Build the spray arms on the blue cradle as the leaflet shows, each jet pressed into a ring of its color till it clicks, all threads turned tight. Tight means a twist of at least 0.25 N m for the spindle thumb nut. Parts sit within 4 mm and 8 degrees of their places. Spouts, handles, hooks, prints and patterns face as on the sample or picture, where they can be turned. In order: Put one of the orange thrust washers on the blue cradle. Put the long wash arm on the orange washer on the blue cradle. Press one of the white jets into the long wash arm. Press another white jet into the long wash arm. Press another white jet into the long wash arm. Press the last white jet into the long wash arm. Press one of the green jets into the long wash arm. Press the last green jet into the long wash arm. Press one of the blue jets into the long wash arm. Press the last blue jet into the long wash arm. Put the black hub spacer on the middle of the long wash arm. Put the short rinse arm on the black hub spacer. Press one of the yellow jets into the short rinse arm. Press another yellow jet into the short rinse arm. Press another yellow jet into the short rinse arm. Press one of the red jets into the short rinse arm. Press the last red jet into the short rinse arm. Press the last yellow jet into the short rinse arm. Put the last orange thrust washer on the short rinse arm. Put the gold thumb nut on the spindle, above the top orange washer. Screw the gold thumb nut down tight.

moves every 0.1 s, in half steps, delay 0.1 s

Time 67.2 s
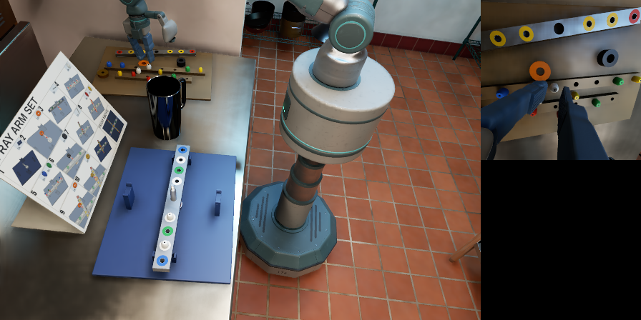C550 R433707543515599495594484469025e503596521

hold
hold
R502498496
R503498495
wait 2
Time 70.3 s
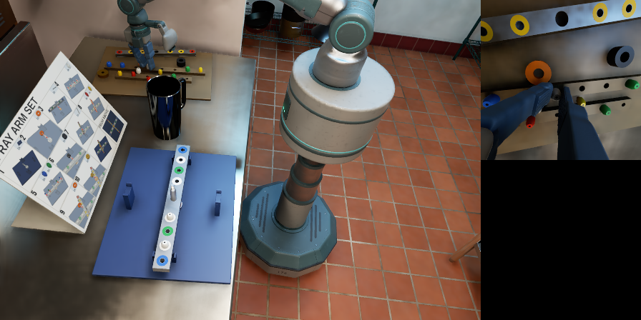C550 R433715542515599495594484469016e502600521

R504432444
R502442416
R504458399
R504472390498502499500
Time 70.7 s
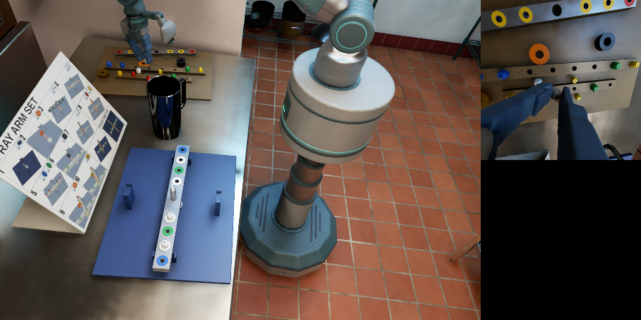C550 R433701532515599495594485469016e504589515

R502478389498502499500
R502484389
R502484389
R500484388498502499500
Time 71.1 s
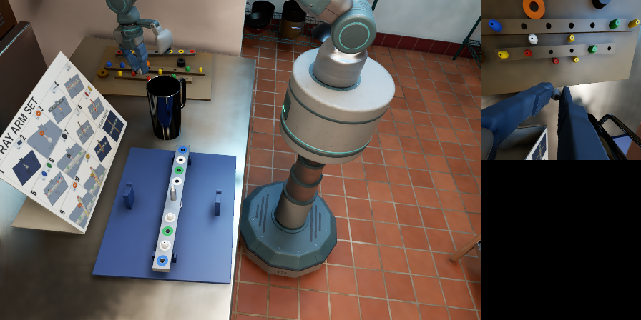C550 R434697509515599495593484468016e505583502

R498482389498500499500
R497482391498496499500
R494480392498490499500
R491480393500486500500
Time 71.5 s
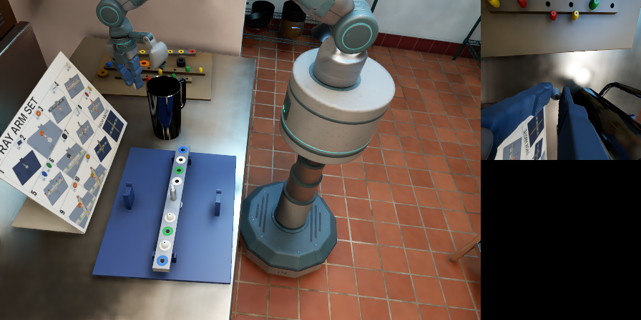C550 R433694485516599495593483468016e505581490

R490480392500486500500
R494478392498486499500
R502478394498484499500
R516480396497484501500
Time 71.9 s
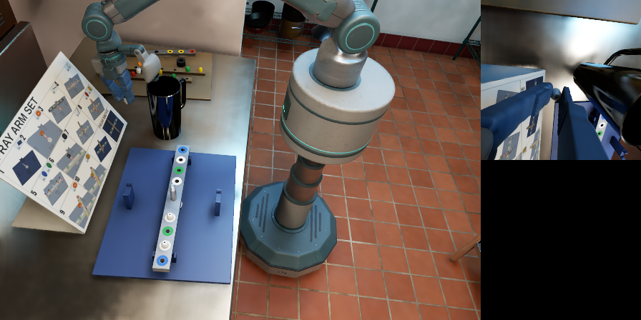C550 R431690462517598497596483478016e505584477

R532482397497488501500
R549484404498492499500
R559486409500494500500
R569490416500494500500
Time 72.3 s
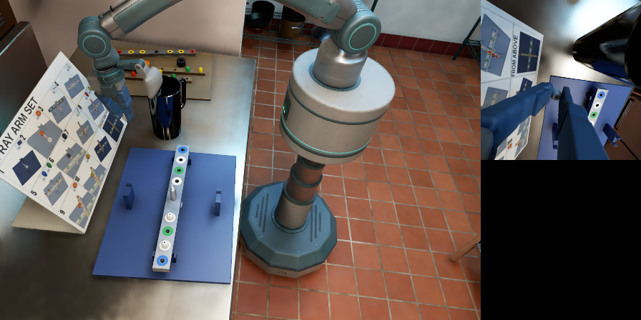C550 R436687440517598498598482487016e508583466

R578490421498494499500
R584494426
R585496429499496497500
R586504431499494497500
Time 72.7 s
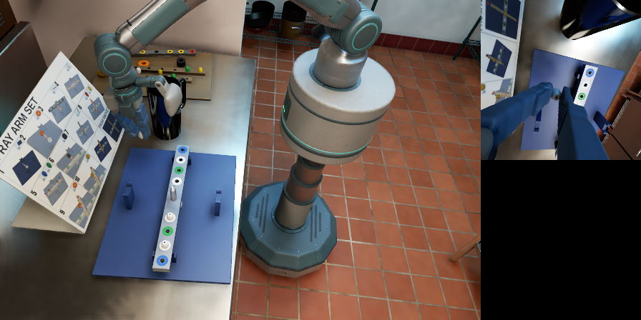C550 R450686424517598499598483491016e517574457

R583514432498494499500
R578532439498494499500
R566544448
R546554467499496497500
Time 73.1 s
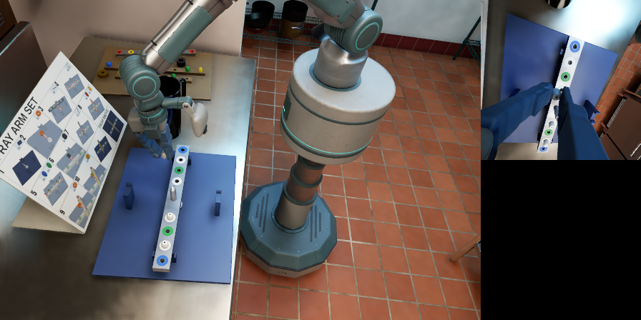C550 R469689408518598499598482495016e524570448

R523554485
R511544496
R504528500
R504512502
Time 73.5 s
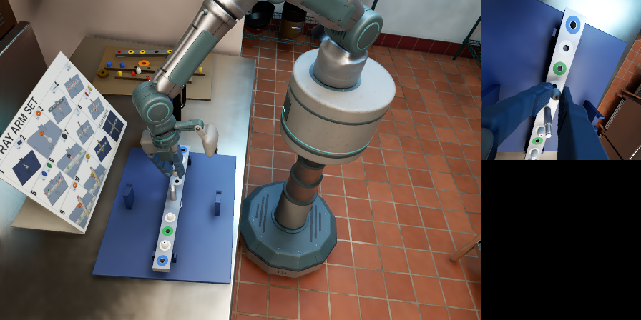C550 R475700403519598499598481497016e523576444

hold
hold
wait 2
R503498504
R502498505
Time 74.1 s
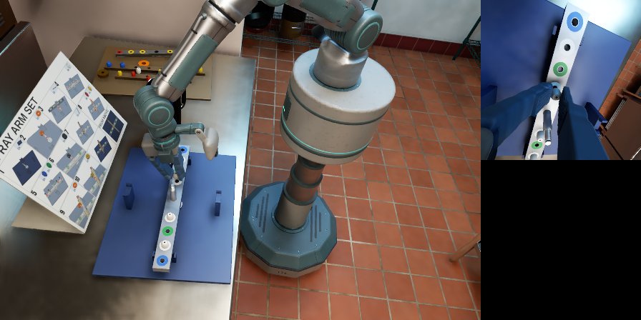C550 R475703403519598499598481497016e523577443

R502496505
hold
hold
hold
